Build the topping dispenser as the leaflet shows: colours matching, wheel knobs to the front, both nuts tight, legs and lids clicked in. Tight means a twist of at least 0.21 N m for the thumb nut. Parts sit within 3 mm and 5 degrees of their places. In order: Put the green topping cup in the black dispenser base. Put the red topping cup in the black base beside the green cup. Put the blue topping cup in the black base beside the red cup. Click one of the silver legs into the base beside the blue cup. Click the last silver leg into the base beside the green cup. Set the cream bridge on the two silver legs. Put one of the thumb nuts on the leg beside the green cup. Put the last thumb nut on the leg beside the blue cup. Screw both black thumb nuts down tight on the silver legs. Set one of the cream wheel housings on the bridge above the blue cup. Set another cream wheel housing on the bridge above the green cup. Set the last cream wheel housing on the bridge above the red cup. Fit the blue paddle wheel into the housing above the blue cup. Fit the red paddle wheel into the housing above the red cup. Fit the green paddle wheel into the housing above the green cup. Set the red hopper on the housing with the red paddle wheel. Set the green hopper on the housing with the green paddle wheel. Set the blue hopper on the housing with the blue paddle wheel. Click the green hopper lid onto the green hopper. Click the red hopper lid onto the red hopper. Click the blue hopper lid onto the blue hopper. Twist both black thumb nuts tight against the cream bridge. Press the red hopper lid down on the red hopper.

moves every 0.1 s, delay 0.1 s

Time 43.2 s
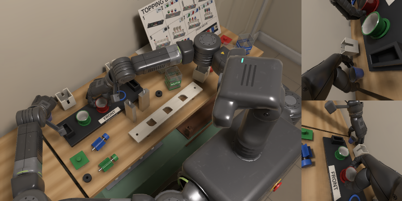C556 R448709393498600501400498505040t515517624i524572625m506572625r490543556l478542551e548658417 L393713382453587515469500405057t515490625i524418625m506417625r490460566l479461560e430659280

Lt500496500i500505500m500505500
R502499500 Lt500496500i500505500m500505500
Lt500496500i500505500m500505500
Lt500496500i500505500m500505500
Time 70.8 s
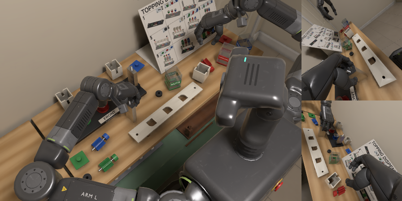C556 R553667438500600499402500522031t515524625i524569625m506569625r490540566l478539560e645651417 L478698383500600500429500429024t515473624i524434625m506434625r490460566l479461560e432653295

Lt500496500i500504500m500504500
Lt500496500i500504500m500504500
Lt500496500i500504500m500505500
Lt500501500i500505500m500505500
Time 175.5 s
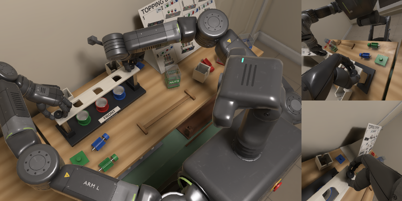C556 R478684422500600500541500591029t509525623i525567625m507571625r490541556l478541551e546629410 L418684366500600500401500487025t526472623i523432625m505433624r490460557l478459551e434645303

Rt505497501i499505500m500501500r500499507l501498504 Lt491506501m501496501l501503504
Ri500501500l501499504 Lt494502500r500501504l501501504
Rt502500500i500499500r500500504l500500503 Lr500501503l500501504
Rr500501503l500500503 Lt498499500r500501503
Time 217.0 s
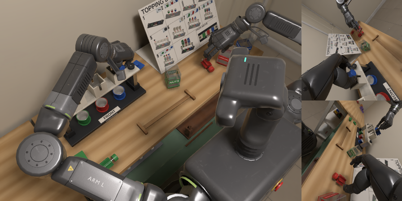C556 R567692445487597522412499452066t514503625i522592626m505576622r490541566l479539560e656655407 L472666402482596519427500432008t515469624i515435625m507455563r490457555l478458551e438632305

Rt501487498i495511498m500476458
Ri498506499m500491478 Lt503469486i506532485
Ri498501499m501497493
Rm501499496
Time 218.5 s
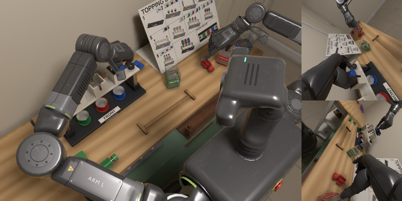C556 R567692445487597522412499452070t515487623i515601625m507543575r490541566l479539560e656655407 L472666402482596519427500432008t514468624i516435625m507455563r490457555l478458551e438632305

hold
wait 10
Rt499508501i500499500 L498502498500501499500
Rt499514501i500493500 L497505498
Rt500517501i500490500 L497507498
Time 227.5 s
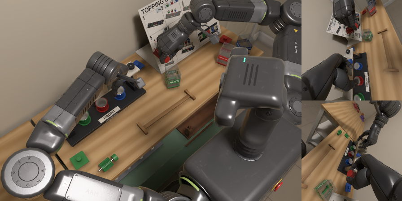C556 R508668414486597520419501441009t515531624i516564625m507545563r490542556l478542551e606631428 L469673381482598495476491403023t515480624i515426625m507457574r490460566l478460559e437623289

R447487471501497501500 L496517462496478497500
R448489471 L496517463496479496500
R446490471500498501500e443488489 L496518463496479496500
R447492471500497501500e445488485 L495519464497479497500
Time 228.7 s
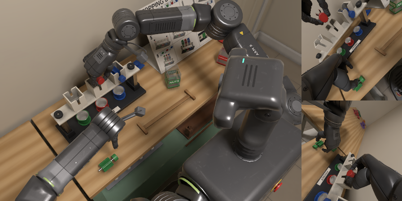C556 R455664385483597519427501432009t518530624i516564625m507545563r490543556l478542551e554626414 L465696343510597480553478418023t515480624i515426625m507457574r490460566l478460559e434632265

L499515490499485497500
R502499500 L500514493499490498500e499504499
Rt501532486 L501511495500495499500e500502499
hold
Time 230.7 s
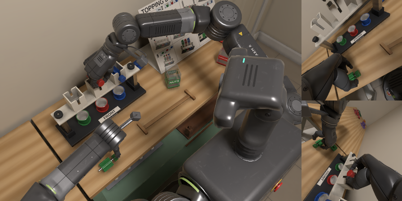C556 R456666386482596520427500432009t516530624i516564625m507545563r490543556l478542551e555626415 L465705340517597481564474428023t515480624i515426625m507457574r490460566l478460559e434635264

R503503501503499503500 L502517500500503501500
R502503500 L501518500
R502504500501500501500 L501517500t499498500i500503500
R501506500 L501517500500500500500t499496500i500505500
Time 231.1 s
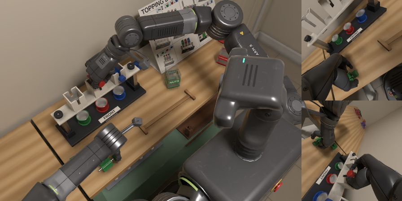C556 R456668386479595522427500432009t516530624i516564625m507545563r490543556l478542551e556626416 L465712340516597480562474426022t515480624i515427625m507457574r490460566l478460559e433638266

R502505500 L501515500t500496500i500505500
R502503500 L502509500t500496500i500505500
R502500500 Lt500497500i500505500
Lt500497500i500505500
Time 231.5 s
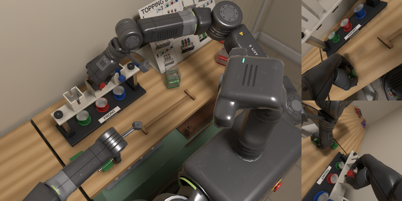C556 R456670386479595523427500432009t516530624i516564625m507545563r490543556l478542551e556627416 L465716340516597480562474426016t515475624i515432625m507457574r490460566l478460559e432640267

Lt500497500i500505500
Lt500496500i500505500
Lt500499500i500502500
Lt501487497i502514496m500500498r500500499l501500499
Lt503474491i505525489m500500497r500500497l500500497
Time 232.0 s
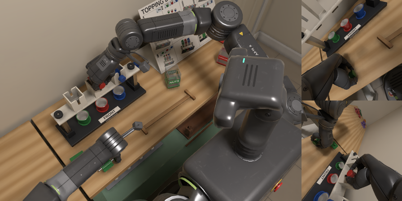C556 R456670386479595523427500432009t516530624i516564625m507545563r490543556l478542551e556627416 L466716340516597480562474426012t515474625i515436626m507457574r490460566l478460559e432640267

Lt504466486i507533484m500500497l501500497
Lm500500497r500500497
Lt505466486i502532484m500500497r500500497l501499498
R501502500 Lm500500497l500500498
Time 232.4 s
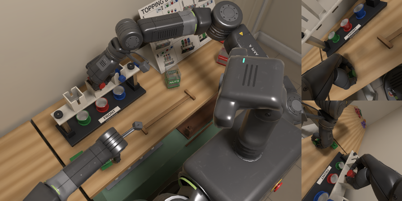C556 R456670386479595523427500432009t516530624i516564625m507545563r490543556l478542551e556627416 L466716340516597480562474426009t514472624i516439625m507457571r490460563l479460556e432640267

R501509500e498502500 Lt506466485m500500497r500500497l500500498
R502516500e498504501 Lm500500497r500500497l500500498
R502519500e499506502
R502518500e498507502 Lm500500497r500499498l500499498
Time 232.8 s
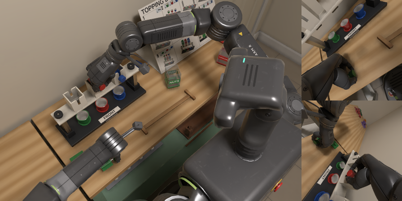C556 R456674386479595523427500432009t516531624i516564625m507545563r490543556l478542551e556628417 L466716340516597480562474426008t514471624i516438625m507457567r490460559l479460553e432640267

R502514500
R502510500
R502507499 Lt506467486m500499498r499499499l500499499
R501505500
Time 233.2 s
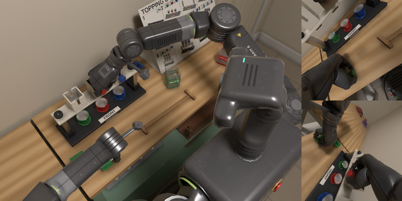C556 R456679386479595523427500432009t516531624i516564625m507545563r490543556l478542551e556630417 L465716340516597480562474426008t514471624i516438625m507457564r490459558l478459552e432640267

hold
Rt501517495i502482494 L501494500m500499499r500499499
Rt500501500i500499500 L501485500
Rt500499500i500501500 L501473500
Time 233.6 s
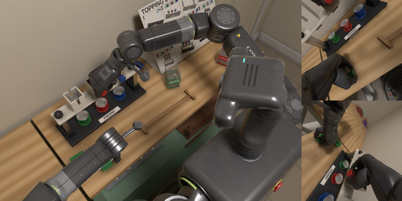C556 R456681386479595523427500432010t516530624i516564625m507545563r490543556l478542551e556631417 L465715340516597480562474426009t515471624i516438625m507455562r490458557l478458551e432639266

Rt500499500i500502500 L501464501500502500500e505483490
Rt500499500i500502500 L499458503501506501500
Rt500498500i500502500 L497453506502513502500
R502494499t500491500i500508500m500499504r500499504l500499503 L496453508502518502500
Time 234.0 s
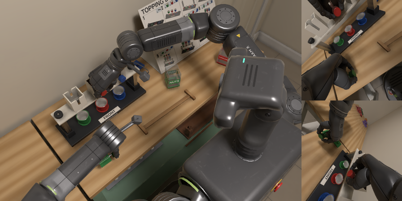C556 R456681386479595523427500432013t515528624i515567625m507545563r490543556l478542551e556631417 L465704340516597480560475424009t515471624i516438625m507455562r490458556l478458551e434635263

R502485499t500492500i500507500m500499506r500499503 L494456510502521502500
R502475500i500504500r500498507l501498506 L492458513503522501500
R501469500m499500506r500499504l500499503 L490461515504521501500e503494494
R505471502500502500500m499500505l500500503 L488464516504521501500e503493498
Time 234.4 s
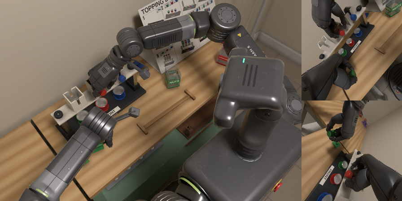C556 R456676386479595523427500432024t515520624i515574625m507544568r490541560l478541554e556629417 L462688344508598480539479411009t515471624i516438625m507455562r490458556l478458551e436632259

R512478506499506499500m500500505r500500502l500500502 L487467517504521501500
R525487514498512498500m500500502e522483505 L486470518504522501500t507466485r500499499
R537493521496516497500t500501500m500500501r500500502e535483510 L486473520504521501500
R546496527496518498500r500500502l500500501e545484513 L485475520504521501500
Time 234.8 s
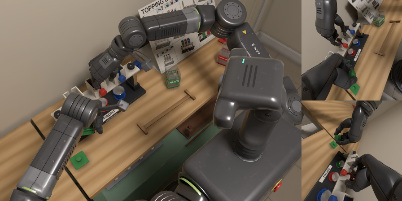C556 R460668388482596523422500437024t515520624i516573625m506544574r490541563l478540558e560624417 L457675350502599484514484402010t515471624i516438625m507455562r490458556l478458551e436630259

R551500529496517498500m500500501e550490514 L485478520503521501500
R552501530497515498500e552494513 L485480520504521500500t503466485
R552503530497514498500r500499501l501499501e553498511 L485484520504522500500
R552503530497513498500 L484486519504522499500
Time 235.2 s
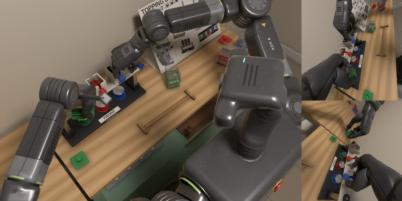C556 R478668399489597521410500456023t515521624i516573625m506544574r490541565l478540559e578620422 L450667358498599488486488402009t519471624i516438625m507455562r490457556l478458551e436629265

R553505530497513499500 L485488518504522499500
R554505530497512499500 L486490517504521499500t501467486
R554505530497512499500e554511502 L488492516504521499500
R553505530497511499500e552511498 L490495514503521499500
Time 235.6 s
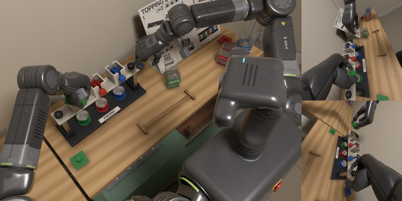C556 R500670412494598519404499474023t515521624i516573625m506544574r490540566l479539559e605623426 L444662366497600495456494410009t518471624i516438625m507455562r490457556l478458551e434631275

R552506530497511499500 L490497511503521499500
R552507530497510499500 L492500508503520499500
R551507529498511499500 L494501506503518498500
R551507529498511499500 L497505504502513499500
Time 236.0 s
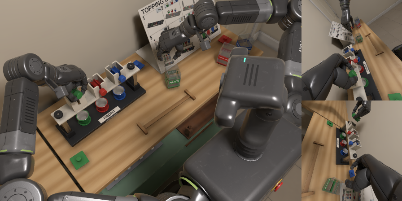C556 R520673424497599515401499488023t515521624i516573625m506544574r490540566l479539559e624631424 L440662371498600499434498425009t517471624i516438625m507455562r490457556l478458551e433633283

R552507529498511499500 L498511502501507499500
R552507529497511499500e542524484 L500513500
R551508529497511500500e538523482
R550508529497511500500 L500502499
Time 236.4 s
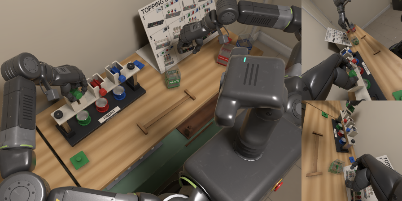C556 R539676435500599512400500502023t515521624i516573625m506544574r490540566l479539559e641640418 L439666372500600501427500431009t517471624i516438625m507455562r490457556l478458551e432635284

R551509529497512500500
R551510529497512500500
R552511530497513500500
R552511530497514500500
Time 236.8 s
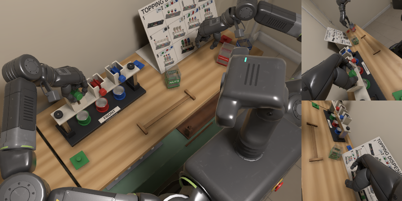C556 R556680445501600508401499516023t515521624i516573625m506544574r490540566l479539559e650648412 L439666372500600501427500431009t517471624i516438625m507455562r490457556l478458551e432635284

R551512529497516500500 Lt501467486
R546512526497517501500
R539511522497517501500e512517484
R529510516497514501500e508514489 Le500498500
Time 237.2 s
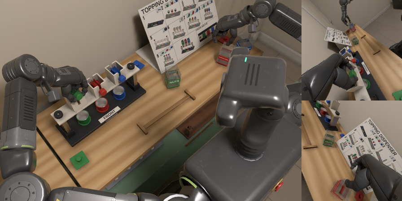C556 R575685456501600503406499535023t515521624i516573625m506544574r490540566l479539559e659656405 L439666372500600501427500431009t516471624i516438625m507455562r490457556l478458551e432636284

R519510510498510500500
R510506505499505500500
R504503501
hold
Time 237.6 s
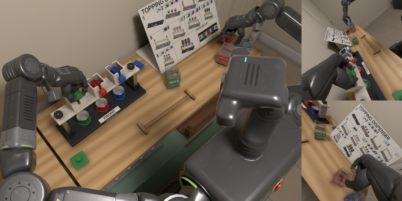C556 R584689461500600500413500549023t515521624i516573625m506544574r490540566l479539559e661661401 L439666372499600501427500431009t515471624i516438625m507455562r490457556l478458551e433635284

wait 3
R500499499
hold
R498499499 L499499498
L498499497
hold
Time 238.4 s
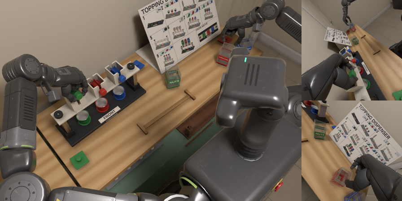C556 R584689461500600500413500549023t515521624i516573625m506544574r490540566l479539559e661660401 L439666372499600501427500431009t515471624i516438625m507455562r490457556l478458551e433635284

hold
L500499499
hold
Rt500499500i500502500
Rt499492501i501510501m499501511
Rt499481501i501521501m498514534
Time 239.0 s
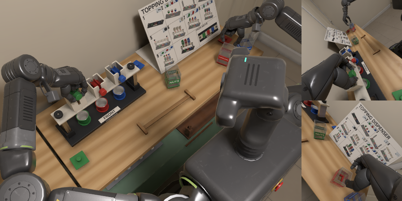C556 R584689461500600500413500548026t515519625i516576626m506543577r490540566l479539559e661660401 L439666372500600501427500431009t515471624i516438625m507455562r490457556l478458551e433635284

Rt500472500i504524500m498544548
Rt500475498i507522498m499558538
Rm502549517
Rm502526502
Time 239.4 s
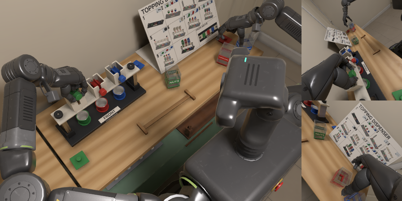C556 R584689461500600500413500548090t515491624i521602625m504590626r490540566l479539559e661660401 L439666372500600501427500431009t515471624i516438625m507455562r490457556l478458551e433635284

hold
Ri501501500
hold
hold
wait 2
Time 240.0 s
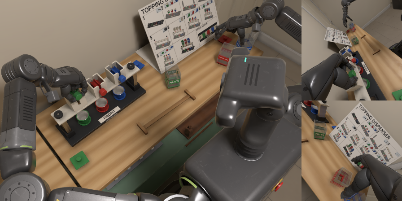C556 R584689461500600500413500548096t515488623i524605625m506606625r490540566l479539559e661660401 L439666372500600501427500431009t515471624i516438625m507455562r490457556l478458551e433635284

hold
Rt500509501i500494501m500495500 L500501498501500501500
Rt500515501i500488501m500489500 L500503497502500502500
Rt500515501i500489500m500488500 L500504497503500503500
Rt500505500m500488500 L500503497503500503500
Rt500504500m500495500 L501503498
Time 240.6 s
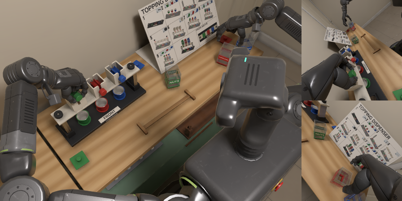C556 R584689461500600500413500548074t515503624i524592626m506593625r490540566l479539559e661660401 L439667371496600504427500431009t515471624i516438625m507455562r490457556l478458551e432636282

Ri500496500m500495500 L501505498
Rt500507500i500498500m500499500 L500506499
R500500499t500501500i500498500m501498500 L499505499
R500506498i500499500 L499503499
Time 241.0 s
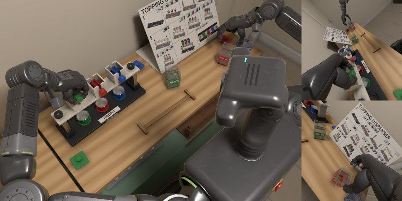C556 R584689461500600500413500548067t515507624i524590625m506589625r490540566l479539559e661660401 L439670371496600504427500431009t515471624i516438625m507455562r490457556l478458551e432637281

R501512497
R501516497
R501516498 Lt504467486
R500515499
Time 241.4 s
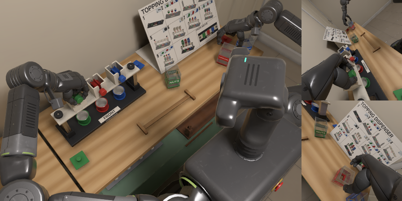C556 R584694461500600500413500548068t515506624i524589625m507589625r490540566l479539559e662661400 L439670371496600504427500431009t515471624i516438625m507455562r490457556l478458551e432637281

R500514499t500502500i500497500m500497500
R500513499t500505500i500495500m500495500
R500512499i500495500
R500507499t500504500i500495500m500495500
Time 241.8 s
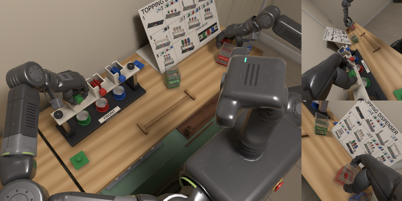C556 R584700461500600500413500549060t515509624i524584625m507585625r490540566l479539559e663662399 L439670371496600504427500431009t515471624i516438625m507455562r490457556l478458551e432637281

Rt500504500i500495500m500495500
R500499499t500504500i500495500m500495500
Rt500504500i500495500m500495500
Rt500504500i500495500m500495500
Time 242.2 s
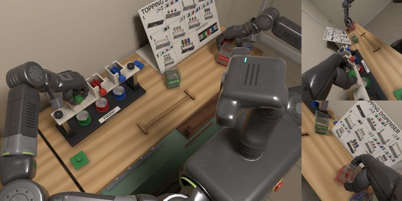C556 R584701461500600500413500548052t515512624i524579625m507579626r490540566l479539559e663662399 L439670371496600504427500431009t515471624i516438625m507455562r490457556l478458551e432637281

Ri500499500m500498500
Rt501512499i500496500m499496499r500501498l500500498
Rt501520497i499492499m499493498r500500497
Rt501521496i499491498m499491497l501500497
Rt501521496i499488498m500488497r500500497
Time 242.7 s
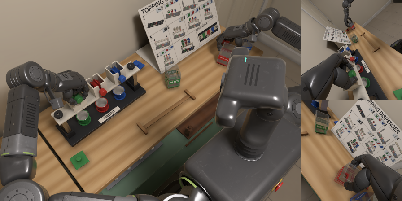C556 R584701461500600500413500548049t515515624i524579626m506579626r490540564l479539558e663662399 L439670371496600504427500431009t515471624i516438625m507455562r490457556l478458551e432637281

Rr500500497l501501497
L500503499
Rr500500497l500500498 L500509499
Rl500500498 L500516498
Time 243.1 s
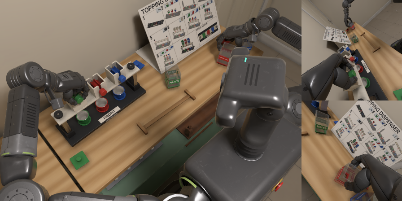C556 R584701461500600500413500548049t515514624i524578625m506578625r491540561l479540554e663662399 L439671371496600504427500431009t515471624i516438625m507455562r490457556l478458551e432638281

Rr499500497l500500498 L500519498e498504496
L500518499
L500514499
Rr500501499l500501499 L500511499
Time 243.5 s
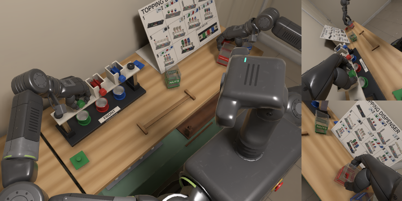C556 R584701461500600500413500548049t515514624i524578625m506578625r490540558l479540553e663662399 L439678371496600504427500431009t515471624i516438625m507455562r490457556l478458551e431639280

L500508498
L500505499
Rr500501499l500501499
R499494499 L499501499t502482495i502518494
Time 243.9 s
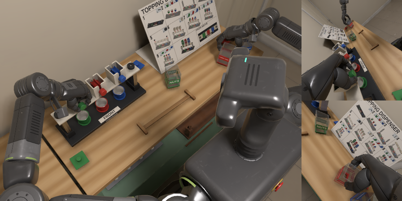C556 R584701461500600500413500548049t515514624i524578625m506578625r490541557l478541552e663662399 L439681371496600504427500431009t515471624i516438625m507455562r490457556l478458551e431641279

R499485499 Lt500499500i500501500
R498473499r500502499 Lt500501500i500499500
R495464497500501500500 Lt500501500i500499500
R487457493500502500500 Lt500501499i500499499
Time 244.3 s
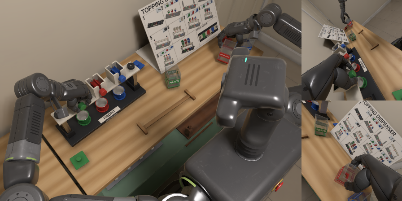C556 R583693460500600500413500549049t515514624i524578625m506578625r490543556l478542551e662661400 L439681371496600504427500431013t515473624i515436626m507455562r490457556l478458551e431641279

R477454488500503500500 Lt500502500i500498500
R467454483500503500500 L499495499t500507500i500491500m500501505r500501504l501502502
R460458480500504500500 L499486499t500507500i500491500l501503503
R455463477500504500500 L499476499t500505500i500494500m499501510r500502507l500502505
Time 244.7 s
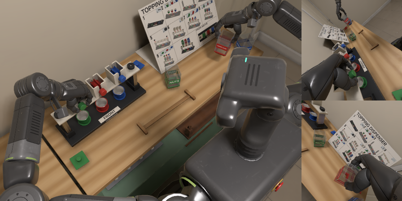C556 R575678456500600500414500552049t515514624i524578625m506578625r490543556l478542551e659657404 L439680371496600504427500431019t515477624i515430626m507456565r490458558l479459552e431641279

R452468476500504500500 L500470499t500501500l500501504
R450472474500503500500e472467521 L500471497500497500500m500500506r500500504
R450475474500503500500e470463519 L500476494500493499500r500500502l501500502
R449477473500503500500 L498483486500488499500r500500502
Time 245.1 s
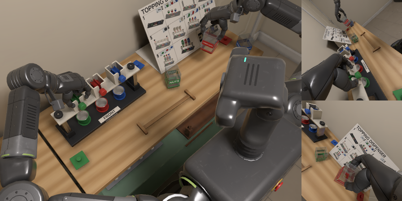C556 R557667447500600500417500556049t515514624i524578625m506578625r490543556l478542551e650646413 L439670371496600504429500430023t515480624i515426626m506456573r490459563l478461557e432638280

R448479473500503500500 L496488478499483499500m500500501l500500502
R448481473500503500500 L494492470499480499500r500500502l500500502e503498463
R447481472 L494495464499479499500r500501501e505500456
R447483473500503501500 L493497459500479499500e507505452
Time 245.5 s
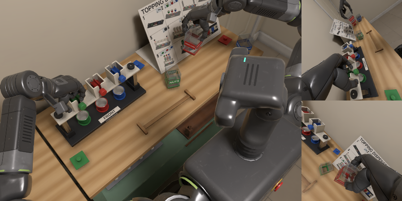C556 R534659436501600500420500559049t515514624i524578625m506578625r490543556l478542551e631629421 L437666361496600502449500414023t515480624i515427626m506456574r490459566l479461559e433636267

R447484472 L493499456500479499500e509510451
R448487473500503500500 L492501455499479499500e511513452
R448487473500503500500 L492501455499479499500
R447488474 L493502457499479498500
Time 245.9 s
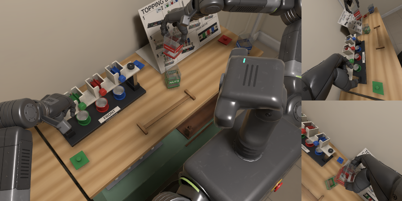C556 R516654427501600500421500562049t515514624i524578625m506578625r490543556l478542551e616620422 L434666346497600501471500404023t515480624i515427626m506456574r490460566l479461559e436639252

R447489473500502501500e444477492 L493503460499480498500
R448489474500503501500e445477487 L495502467499481499500
R448490474500503501500e445480484 L496501474500482499500
R448491474500503501500e444485482 L498500482500485499500
